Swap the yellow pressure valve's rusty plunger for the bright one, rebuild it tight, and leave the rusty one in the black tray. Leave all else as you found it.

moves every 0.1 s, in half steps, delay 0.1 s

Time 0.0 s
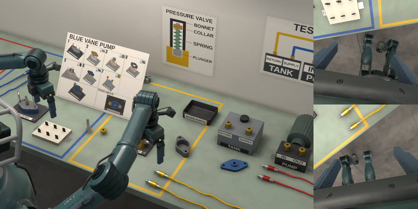C537 R493783554500600500564500424110e469742485 L395779610500600500565500424110e322743621

hold
R500496500 L500496500
R500488500e500488500 L500488500e500488500
R500474500e500474500 L500474500e500474500
R500462500e500462500 L500462500e500462500
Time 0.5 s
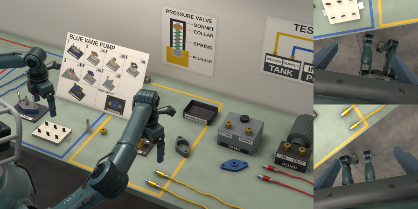C537 R493779554500600500564500424110e469740485 L395775610500600500565500424110e323741621

R500454500e499458502 L500454500e501458498
R500450500e499456502 L500450500e501456498
R500452500e499456502 L500452500e501456498
R500456500e500458500 L500456500e500458500
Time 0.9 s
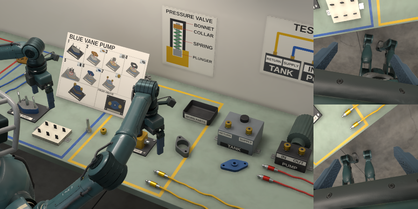C537 R493769554500600500564500424110e468730485 L395765610500600500565500424110e323732620

R500460500e500458500 L500460500e500460500
R500458500e500460500 L500460500e500460500
R500460500e500460500 L500462500e500460500
R500460500e500460500 L500460500e500460500
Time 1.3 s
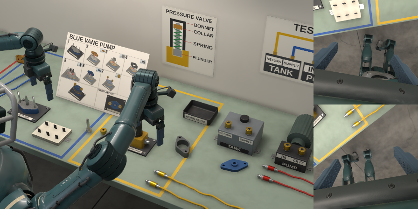C537 R493760554500600500564500424110e468722485 L395756610500600500565500424110e323723620

R500464500e501460498 L500462500e500460500
R500462500e501460498 L500462500e499460502
R500458500e500458500 L500460500e500458500
R500458500e500458500 L500458500e500458500
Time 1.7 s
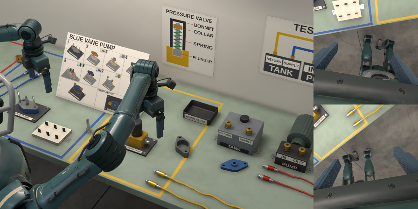C537 R493752554500600500564500424110e469713485 L395749610500600500565500424110e323714620

R500458500e500458500 L500458500e500458500
R500458500e500458500 L500458500e500458500
R500462500e501460498 L500462500e500460500
R500470500e503462497 L500470500e499462502
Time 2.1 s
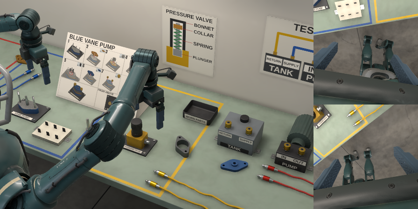C537 R493744554500600500564500424110e469704485 L395740610500600500565500424110e323705620

R500482500e503472497 L500482500e497474503
hold
hold
hold
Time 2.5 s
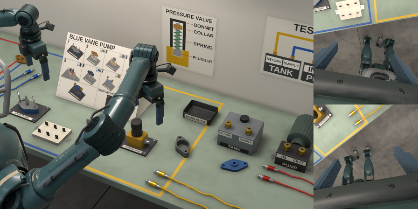C537 R493741554500600500564500424110e469701484 L395738610500600500565500424110e322702621

hold
hold
B504497495
B512491483
B522483469
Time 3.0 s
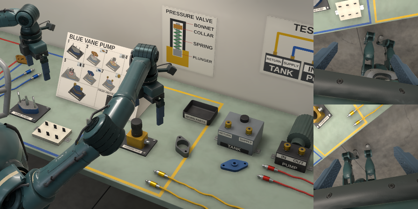C537 R495741552500600500563500422110e471701483 L399737609501600500563500423110e327702622

B531476456
B538470447
B543466441
B545464438
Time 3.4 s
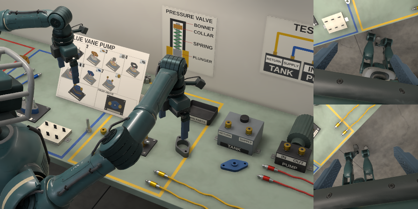C537 R524741528500600500549500413110e485701467 L438738602500600500549500413110e363702626

B544464438
B540466441
B535471449
B528478460
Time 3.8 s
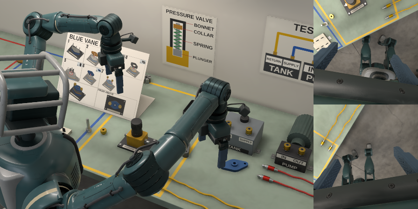C537 R547742501499600500534500406110e498701447 L474738588500600500534500406110e406702624

B520485472
B510493486
R496498502
hold
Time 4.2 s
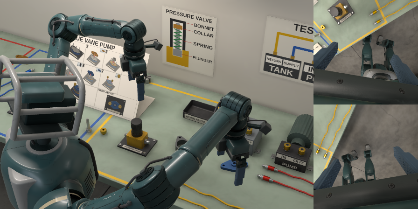C537 R551742495499600500530500405110e501701440 L482738584500600500531500405110e419702622

hold
hold
hold
hold
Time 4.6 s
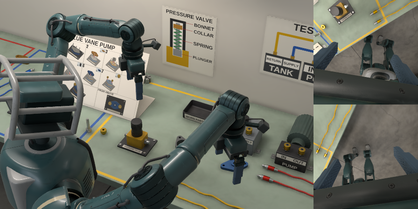C537 R550741495500600500530500405110e501701441 L481738584500600500531500405110e418702623

hold
L500518513500528500460
L501540527500560500500
L499560541500586500500e496552539
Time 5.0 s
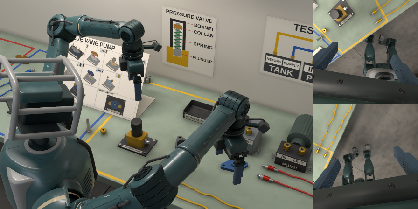C537 R550741495500600500530500405110e501701440 L481743588500600500502500400096e419706626

L500568550500602500500e491558539
L499572551500610500500e489562538
L501574551500612500500e487564534
L501574551500614500500e484558528
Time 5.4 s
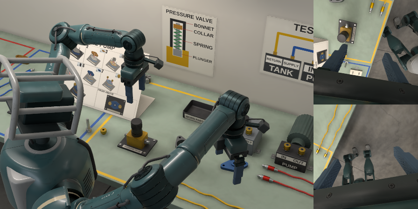C537 R550741495500600500530500405110e501701440 L482759599500600500430500429070e416719634

L499574551500614500500e482556524
L497574553500614500500e480552520
L500574552500614500500e480550517
L501572551500612500500e481542513
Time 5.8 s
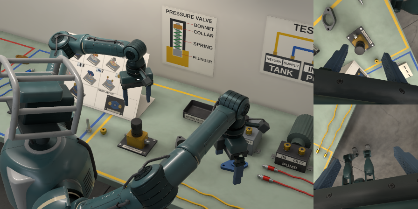C537 R550741495500600500530500405110e501701440 L482773609500600499400500494070e413730638

L500572552501612498500e481540510
L499572551501614498500e479536509
L498570548500608500500
L499558541500590500500
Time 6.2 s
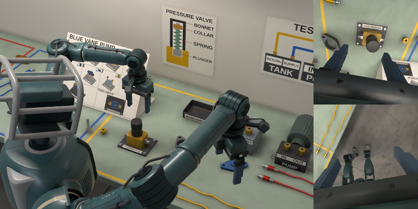C537 R550741495500600500530500405110e501700440 L482788620499600500427500568070e409738640

L500542531500566500500
L501520517501536498500
L499506504501514498500
hold
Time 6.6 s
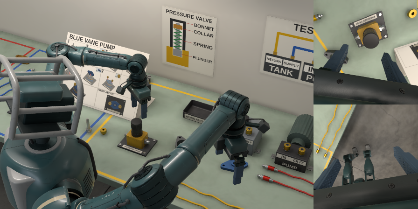C537 R550741495500600500530500405110e501700440 L482794624500600500452500588070e408741640

hold
L495522503500516500500
L486546507500534500490
L482570506499552502500
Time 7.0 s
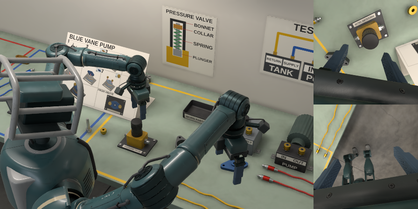C537 R550741495500600500530500405110e501700440 L480800625500600500467500594063e406742640

L485580506500562500500
L489574504500554500500
L496554502500540500460
L500528500500522500460
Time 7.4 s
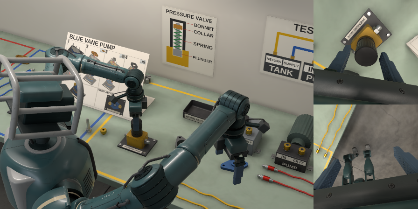C537 R550741495500600500530500405110e501700440 L478813626500600500500500600051e405746641

L501510498500508500460
L500500497498500499460
L500500497498492499490
L500500497500450500490e501490498
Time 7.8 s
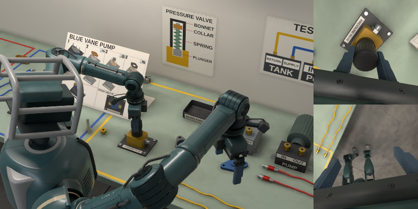C537 R550741495500600500530500405110e501700440 L478814626500600500498500600042e405746641

L500500497500404500490
L501500498500382500500
L501500498500376500500
L500500500500376500500
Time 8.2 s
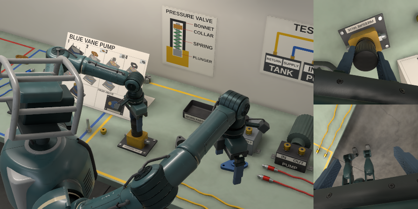C537 R550741495500600500530500405110e501701441 L478814626500600500432500573042e405746641

L500500500500378500500
L500500500500376500500e497494500
L500500500500376500500
L498500499500378500500
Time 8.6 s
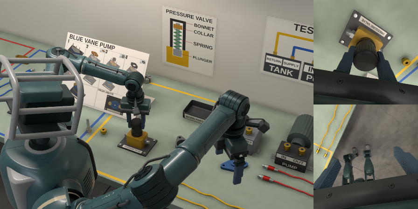C537 R550741495500600500530500405110e501700440 L478814626500600500400500492042e405745641

L497500500502378501500
L497500500502378501500
L497500500500378500500e498496499
L497500500500378500500
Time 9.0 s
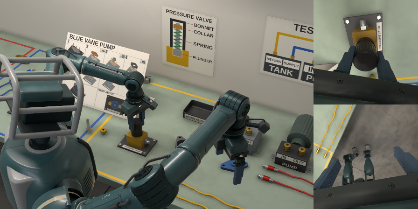C537 R551742495500600500530500405110e501700440 L479814626500600500453500412042e405746641

L496500499500378500500
L496500499500378500500
L496500499500378500500
L497500497500378500500e501492498
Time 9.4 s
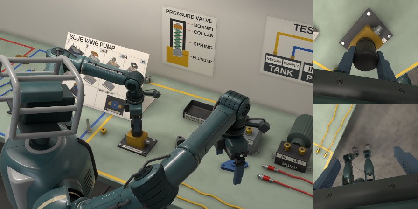C537 R550741495500600500530500405110e501701440 L479814626501600500539500408042e405746641

L497500497499378502500
L495500496499378502500
L495500496499378502500
L495500496499378502500
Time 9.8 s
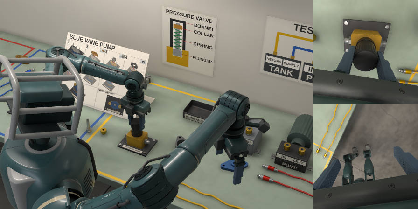C537 R550741495500600500530500405110e501701440 L479814626501600500593499462042e405746641

L497500495499378502500
L498500496499380502500e503498500
L498500496499378502500
L498500496499378502500
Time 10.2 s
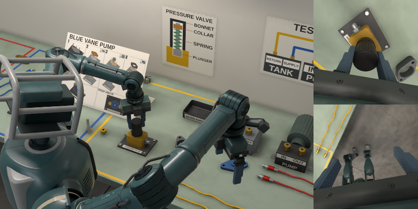C537 R550741495500600500530500405110e501701440 L478814626501600500581499558042e405746641

L498500496499386502500e503498500
L498500496499428502500
hold
L500500497499496502500
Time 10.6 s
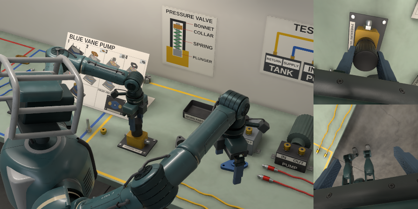C537 R550741495500600500530500405110e501700440 L478814626500600500550499587042e405746641

hold
L500500497499500502512
hold
hold
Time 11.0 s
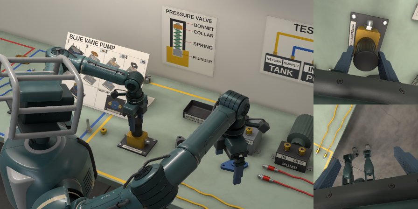C537 R550741495500600500530500405110e501700440 L478814626500600500549500587054e405746641

hold
L500500500500510500500
L500500500500550500500
L500500500500594500500
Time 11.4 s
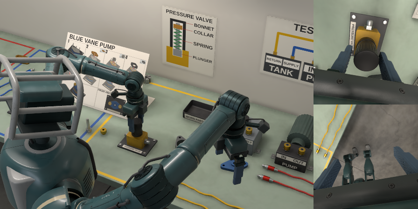C537 R550741495500600500530500405110e501700440 L478814626500600500569500572054e405746641

L500500500500618500500e501494498
L500500500498622499500
L503500500498624499500
L500500500500622500500
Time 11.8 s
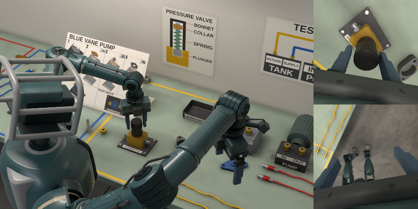C537 R550741495500600500530500405110e501701441 L478814626500600500600500503054e405745641

L500500500500622500500
L500500500500622500500e500496500
L499500502500622500500
L500500500500624500500
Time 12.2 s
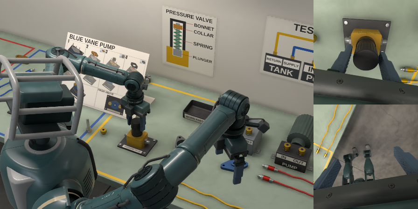C537 R550741495500600500530500405110e501700440 L478814626500600500565500424054e405745641

L500502500500624500500
L502500501500622500500
L499500502500622500500e501494498
L500500500500622500500
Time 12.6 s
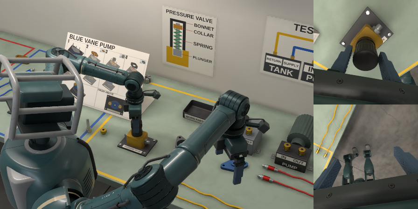C537 R550741495500600500530500405110e501701440 L478814626500600500481500402054e405746641

L500498500500624500500
L500500500499622502500
L500500500500622500500
L500500500500622500500e500496500
